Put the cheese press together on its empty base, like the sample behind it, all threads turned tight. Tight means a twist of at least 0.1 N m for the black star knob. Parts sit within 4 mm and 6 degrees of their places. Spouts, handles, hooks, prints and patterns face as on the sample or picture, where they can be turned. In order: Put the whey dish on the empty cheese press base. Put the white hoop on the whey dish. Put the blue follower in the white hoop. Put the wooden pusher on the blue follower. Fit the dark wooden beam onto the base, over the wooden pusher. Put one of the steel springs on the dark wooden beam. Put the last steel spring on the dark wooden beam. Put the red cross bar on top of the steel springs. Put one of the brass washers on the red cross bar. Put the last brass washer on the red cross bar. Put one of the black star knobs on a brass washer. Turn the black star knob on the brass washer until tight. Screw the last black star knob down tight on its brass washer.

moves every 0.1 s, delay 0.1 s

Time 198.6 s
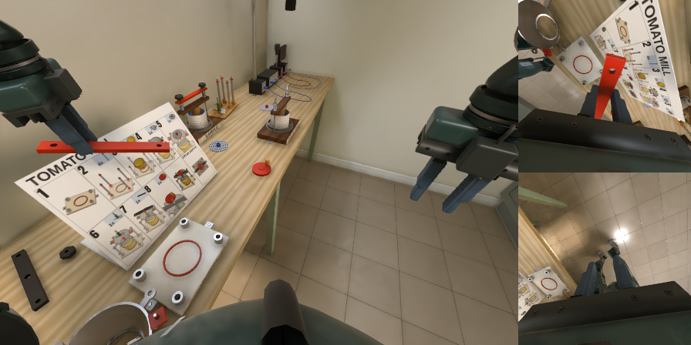C542 R565561300500600499582499443031e627519259 L425553323507599509470494595024e374524266 E505542

L524495485498511503500
L524495485498511503500
L523495485498511502500
L523495485497511502500e509487510
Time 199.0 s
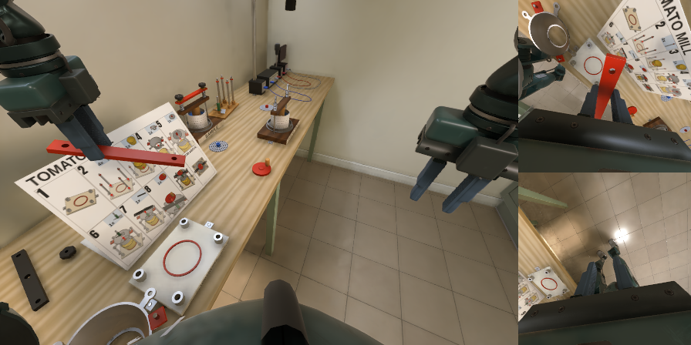C542 R565561300500600499582499443031e626519259 L436551316504600505487496599024e377519270 E505542

L523494485497512502500e511484510
L523494486498511502500
L520496488498509502500
L516497490498508501500
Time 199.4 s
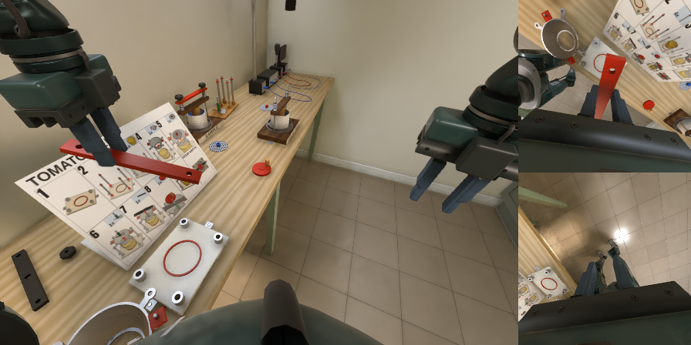C542 R565561300500600499582499443031e626519259 L446549310500600501504499600024e381513275 E505542

L509498494
hold
L499499500500500500500
hold
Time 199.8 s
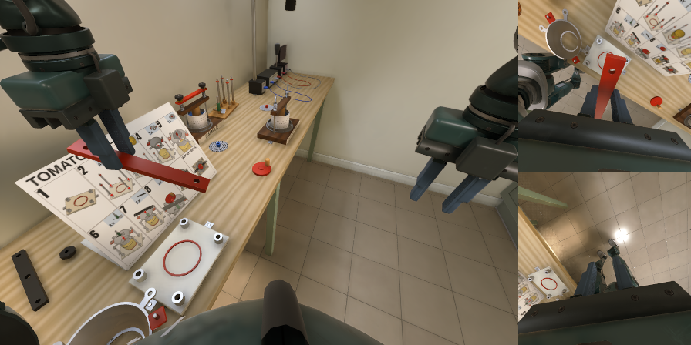C542 R565561300500600499582499443031e627519259 L448548309500600500508500600024e383512276 E505542

L500500500
B503498501
B506495503
B511492505
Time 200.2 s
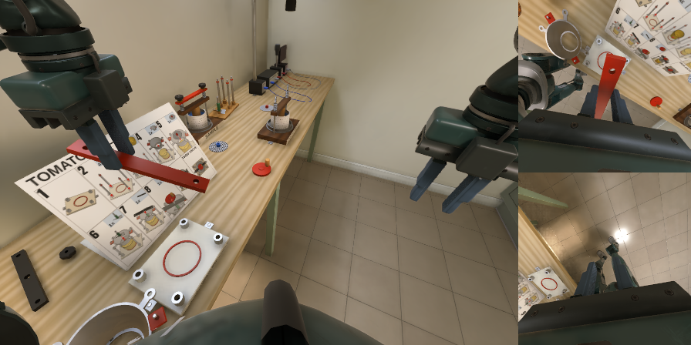C542 R565561300500600499582499443031e627519259 L448548309500600500508500600024e383512276 E505542

B515489507
B520485510
B524482512
B528479514
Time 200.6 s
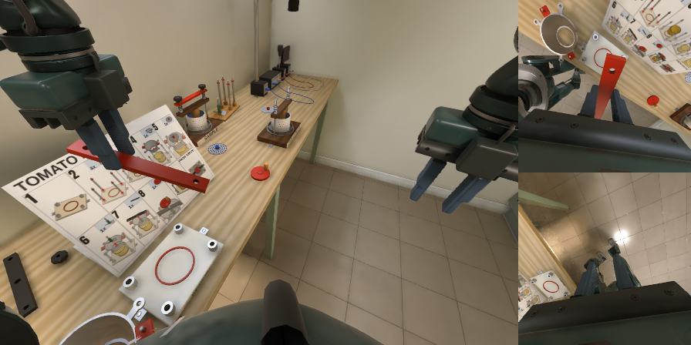C542 R565561300500600499582499443031e627519259 L448548309500600500508500600024e383512276 E505542

B531477515
B535474517
B538472518
B541470520
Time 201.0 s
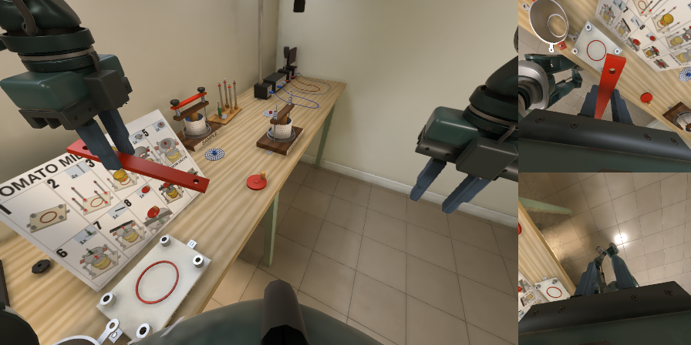C542 R565561300500600499582499443031e627519259 L448548309500600500508500600024e383512276 E505542

B543468521
B545467522
B547466523
B549464524
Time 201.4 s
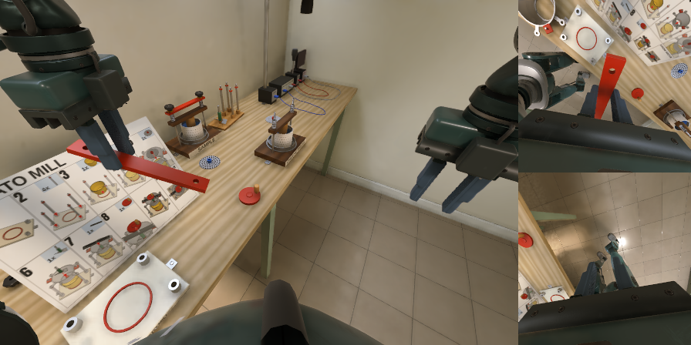C542 R565561300500600499582499443031e627519259 L448548309500600500508500600024e383512276 E505542

B551463524
B551463524
B551463525
B551463525
